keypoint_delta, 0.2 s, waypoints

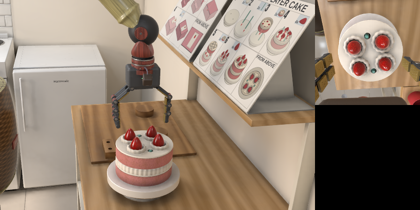R -25 514 1093, 1 100 1, 97 -1 23, 132. Base. Camera 1611, 2 38 92, 100 -4 0

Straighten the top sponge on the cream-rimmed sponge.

R501505499500499497498500503
